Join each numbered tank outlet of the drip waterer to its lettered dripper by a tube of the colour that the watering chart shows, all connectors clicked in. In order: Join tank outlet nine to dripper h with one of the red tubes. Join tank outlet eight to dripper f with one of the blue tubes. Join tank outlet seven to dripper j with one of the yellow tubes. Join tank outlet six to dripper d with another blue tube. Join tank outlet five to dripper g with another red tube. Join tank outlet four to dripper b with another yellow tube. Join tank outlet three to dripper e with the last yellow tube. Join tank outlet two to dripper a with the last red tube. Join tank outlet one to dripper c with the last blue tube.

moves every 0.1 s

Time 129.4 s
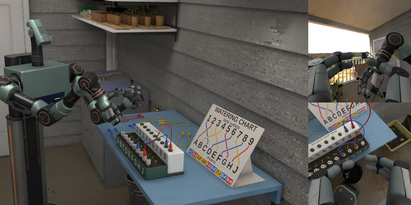C517 R464652655558581498487507401023t500480629i512519631m488520631e376657687 L470621677483458411402508515027t500523630i512478631m488478631e426686772

R488477498497519512500
R490483499497514508500
R494491499498507505500
R497495500
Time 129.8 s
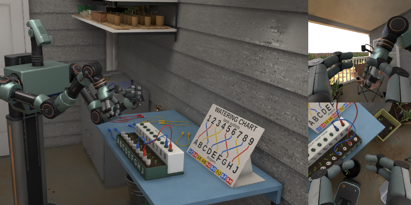C517 R461647654547587486470502405023t500480629i512519631m488520631e380649689 L470621676483458411402508515027t500523630i512478631m488478631e427685772

R498499500500500500500
hold
hold
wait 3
R499500500
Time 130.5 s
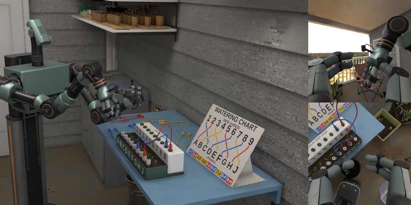C517 R461647654548587487470502405023t500480629i512519631m488520631e380649689 L470621676483458411402508515027t500523630i512478631m488478631e427685772

hold
hold
hold
B500502503
B500509511
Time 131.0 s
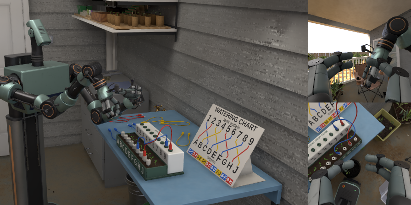C517 R462647655548587487470502405023t500480629i512519631m488520631e380649690 L471621677483458411401508515027t500523630i512478631m488478631e427685772

B500519523
L501499505 B499529536
B499539549
B498547559
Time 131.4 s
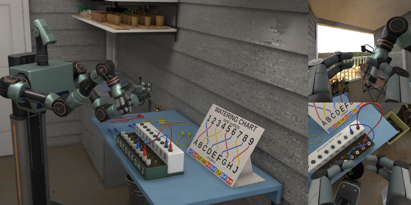C517 R479647676549587492480502402023t500480629i512519631m488520631e395649704 L485621698492458409400508505027t500523630i512478631m488478631e433686790

B498553567
B497559575
B496563580
B496564581
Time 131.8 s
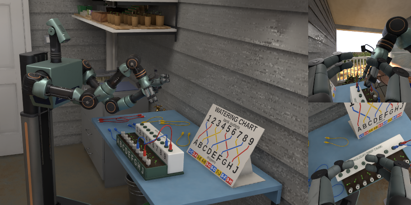C517 R509647728550587502500502400023t500480629i512519631m488520631e421649738 L511621752510458410401508485027t500523630i512478631m488478631e441686830

B496565582
B496563579
B496561577
B497554569
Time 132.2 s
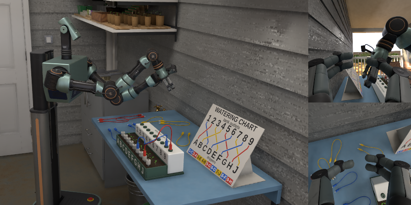C517 R529647793548587512522502403023t500480629i512519631m488520631e441649781 L526621816530458414407508463027t500523630i512478631m488478631e439686876

B498548562
B498540551
B499532540
B500522527
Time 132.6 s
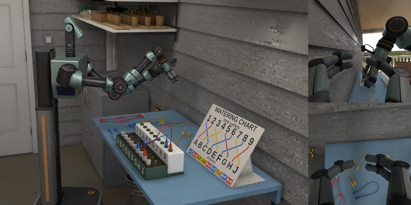C517 R534647838545587519537501407023t500480629i512519631m488520631e449649813 L527621861543458420414508450027t500523630i512478631m488478631e432686906

B500511514
L500499495500500500500
hold
hold
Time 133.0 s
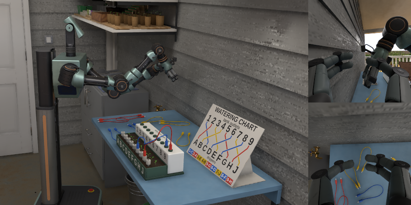C517 R534647844545587521539502408023t500480629i512519631m488520631e449649818 L526621867545458421415508447027t500523630i512478631m488478631e431685910

hold
hold
hold
hold
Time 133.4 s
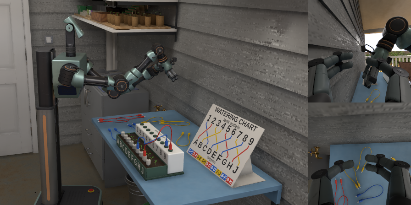C517 R534647845545587521539502408023t500480629i512519631m488520631e449649818 L526621867545458421415508447027t500523630i512478631m488478631e431685911

hold
R497510497500502503500
R496523496499504506500
R494540494498506510500
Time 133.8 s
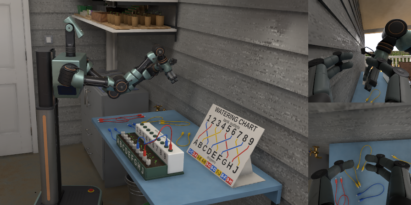C517 R533651844542589519537503407023t500480629i512519631m488520631e449650818 L526621867545458421415508447027t500523630i512478631m488478631e431685911

R491551493498507512500
R487559491497509514500
R483561490496510515500
R480561490496510515500
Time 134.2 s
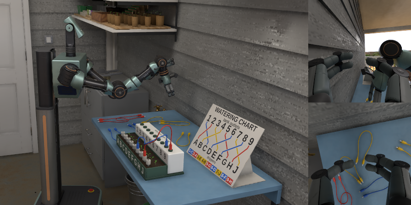C517 R529674840526596512525505403023t500480629i512519631m488520631e446659818 L526621867545458421415508447027t500523630i512478631m488478631e431685911

R477562489495510515500
R476557489495509514500
R476551491495509513500
R480539492496507510500
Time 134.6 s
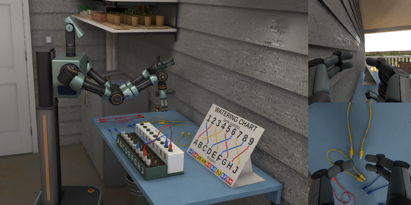C517 R519699836507600503510503401023t500480629i512519631m488520631e442669818 L526621867545458421415508447027t500523630i512478631m488478631e431685911

R484528494497505508500
R491514496
R495505499499501502500
hold
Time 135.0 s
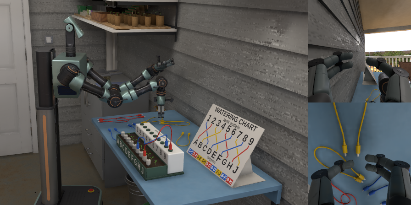C517 R515707835500600501506501400023t500480629i512519631m488520631e440672818 L526621867545458421415508447027t500523630i512478631m488478631e431685911

R499498500
hold
hold
hold
R505506501500499499500
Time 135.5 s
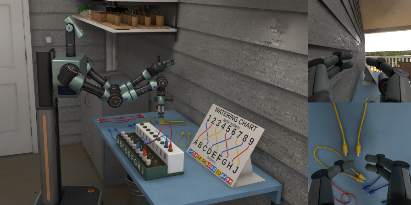C517 R515707835500600500506500400023t500480629i512519631m488520631e440672818 L526621867545458421415508447027t500523630i512478631m488478631e431685911

R511514502
R512518502500498500500
R510518502
R506515500
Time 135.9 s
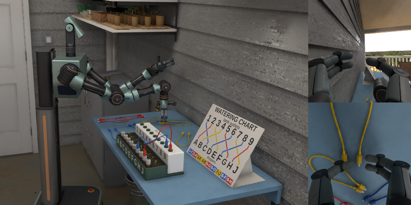C517 R520715836499600500508500400023t500480629i512519631m488520631e443668816 L527621867545458421415508447027t500523630i512478631m488478631e431685911

R502511498500500499500
R500507495
R499505493
R500504492
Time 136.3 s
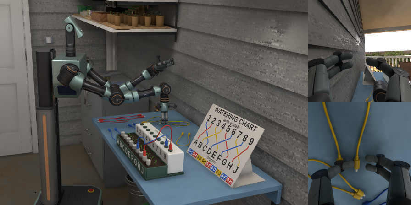C517 R521718834500600500508500400023t500480629i512519631m488520631e443669815 L526621867545458421415508447027t500523630i512478631m488478631e431685911

R499504493
R499505494
R498505496
R498503498
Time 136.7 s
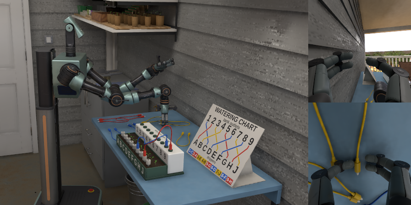C517 R521720832500600500508500400023t500480629i512519631m488520631e443670814 L526621867545458421415508447027t500523630i512478631m488478631e431685911

hold
hold
Rt500505501i500495500m500495500
R499500500
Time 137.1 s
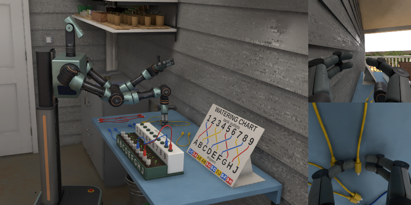C517 R521720832500600500508500400018t500482630i512517631m488517631e443670814 L526621867545458421415508447027t500523630i512478631m488478631e431685911

Ri500495500m500495500
Rt500503500i500495500m500495500
Rt500503500i500495500m500495500
Rt500503500i500495500m500495500
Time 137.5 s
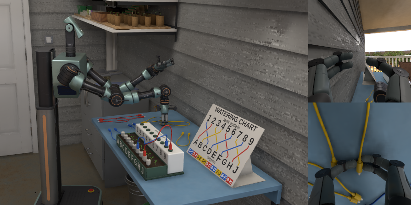C517 R521720832500600500508500400009t500485630i512511631m488513631e443670814 L526621867545458421415508447027t500523630i512478631m488478631e431685911

Rt500498500i500495500m500501500
Rt500502498i500498498m500497498
Rt500508495i500494496m500493496
Rt500514492i500491494m500489494
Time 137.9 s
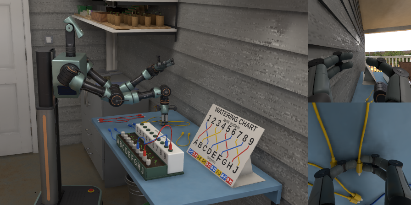C517 R521720832500600500508500400007t500486629i512509630m488511630e443670814 L526621867545458421415508447027t500523630i512478631m488478631e431685911

Rt500514492i500490494m500488494
hold
hold
Ri500489494
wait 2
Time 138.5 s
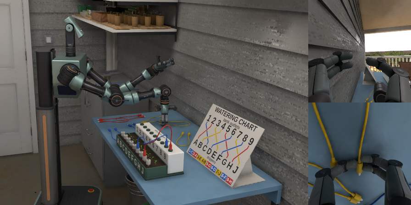C517 R521720832500600500508500400006t500487629i512509630m488511630e443670814 L526621867545458421415508447027t500523630i512478631m488478631e431685911

R498496499
R499490499
R499481500
R500472500501499500500
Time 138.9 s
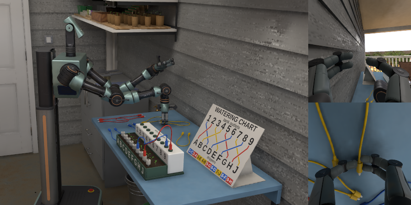C517 R521717832500600500508500400006t500487629i512509630m488511630e443669814 L526621867545458421415508447027t500523630i512478631m488478631e431685911

R502462499504496500500
R505452497508491499500
R509443496513485498500
R510438496516481497500
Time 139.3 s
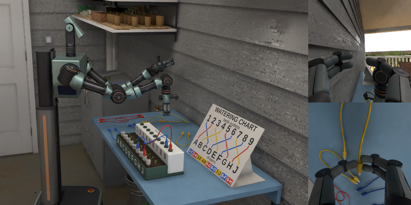C517 R523699832501599511520510403006t500487629i512509630m488511630e447663811 L526621867545458421415508447027t500523630i512478631m488478631e431685911

R510435495517480495500
R509434495516480492500
R507434496515481490500 L499504498501500501500
R505433496515481488500 L501512496504501502500
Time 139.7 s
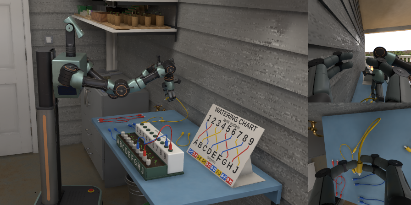C517 R528672830505594533548527416006t500487629i512509630m488511630e453650803 L527622866545459421415508447027t500523630i512478631m488478631e431686911

R503434496514483487500 L503525492507502504500
R503432494513483485500 L505537489511504506500
R501434494511485485500 L504547487513505507500
R500433493511486483500 L503554488515505509500
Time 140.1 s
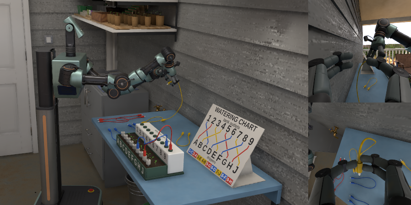C517 R530645829513585551571527436006t500487629i512509630m488511630e455639796 L529636862544473414412509453027t500523630i512478631m488478631e431686910

R498433493511487482500 L500558488516506510500
R497435493510488481500 L497558489516507510500
R495435493509489481500 L494557491515507510500
R493439492509490482500 L492553493514507510500
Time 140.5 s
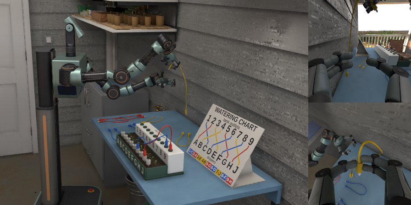C517 R530618826524572565587514452006t500487629i512509630m488511630e455628790 L528661858538498407408506462027t500523630i512478631m488478631e430687910

R492448493507492484500 L492544496511506509500
R492460494505494487500 L492533497509505507500
R494476497503496492500 L494520499506503505500
L497508500
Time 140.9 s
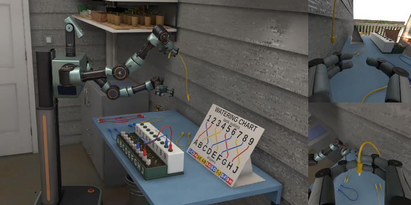C517 R527601824530562572592500461006t500487629i512509630m488511630e454622786 L525676856531513406405500469027t500523630i512478631m488478631e429687910

hold
R498500501501500500500
R498499501
hold
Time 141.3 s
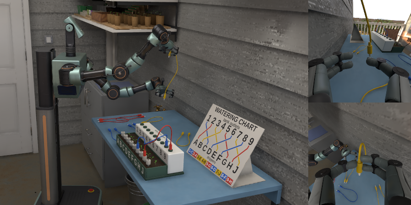C517 R527601824530561573592500462006t500487629i512509630m488511630e454622786 L525677856530514406405500469027t500523630i512478631m488478631e430687910

hold
hold
R498499501
hold
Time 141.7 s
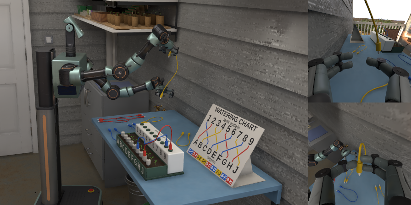C517 R527600824530561573592500462006t500487629i512509630m488511630e454622786 L525677856530514406405500469027t500523630i512478631m488478631e430687910

hold
hold
hold
hold
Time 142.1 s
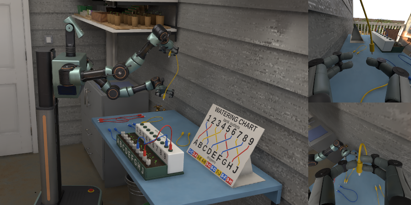C517 R527600824530561573592500462006t500487629i512509630m488511630e454622786 L525677856530514406405500469027t500523630i512478631m488478631e430687910

hold
hold
hold
hold
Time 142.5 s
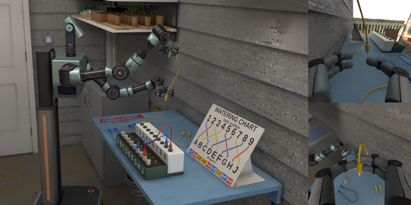C517 R527600824530561573592500462006t500487629i512509630m488511630e454622786 L525677856530514406405500469027t500523630i512478631m488478631e430687910

hold
hold
hold
hold
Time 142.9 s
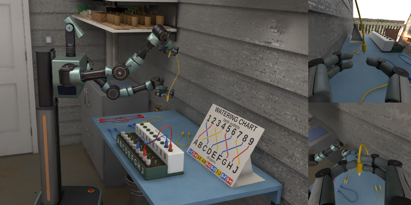C517 R527600824530561573592500462006t500487629i512509630m488511630e454622786 L525677856530514406405500469027t500523630i512478631m488478631e430687910

hold
hold
hold
hold
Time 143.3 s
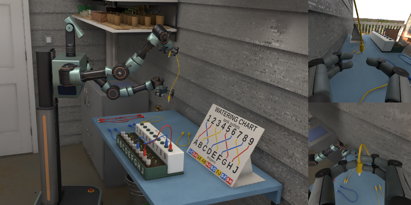C517 R527600824530561573592500462006t500487629i512509630m488511630e454622786 L525677856530514406405500469027t500523630i512478631m488478631e430687910

hold
hold
hold
hold
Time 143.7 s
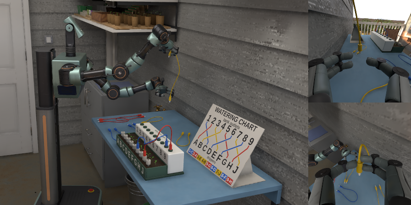C517 R527600824530561573592500462006t500487629i512509630m488511630e454622786 L525677856530514406405500469027t500523630i512478631m488478631e430687910

hold
hold
hold
hold
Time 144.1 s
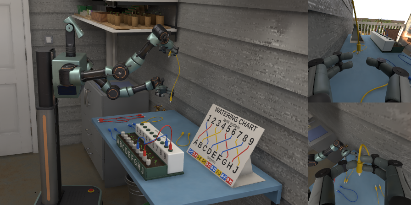C517 R527600824530561573592500462006t500487629i512509630m488511630e454622786 L525677856530514406405500469027t500523630i512478631m488478631e430687910

hold
hold
hold
hold
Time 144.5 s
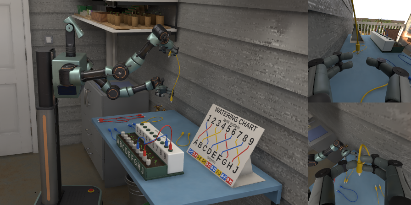C517 R527600824530561573592500462006t500487629i512509630m488511630e454622786 L525677856530514406405500469027t500523630i512478631m488478631e430687910

hold
hold
hold
hold
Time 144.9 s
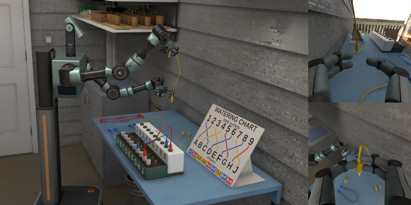C517 R527600824530561573592500462006t500487629i512509630m488511630e454622786 L525677856530514406405500469027t500523630i512478631m488478631e430687910

hold
hold
hold
hold
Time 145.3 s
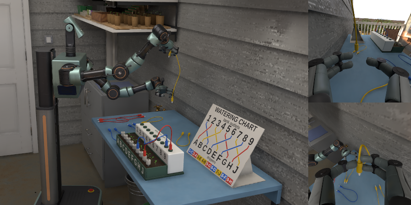C517 R527600824530561573592500462006t500487629i512509630m488511630e454622786 L525677856530514406405500469027t500523630i512478631m488478631e430687910

hold
hold
hold
hold
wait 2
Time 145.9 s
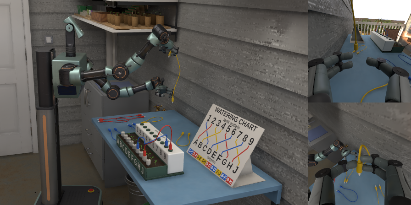C517 R527600824530561573592500462006t500487629i512509630m488511630e454622786 L525677856530514406405500469027t500523630i512478631m488478631e430687910

hold
hold
hold
hold
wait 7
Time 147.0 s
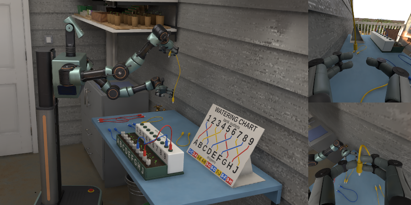C517 R527600824530561573592500462006t500487629i512509630m488511630e454622786 L525677856530514406405500469027t500523630i512478631m488478631e430687910

hold
hold
hold
hold
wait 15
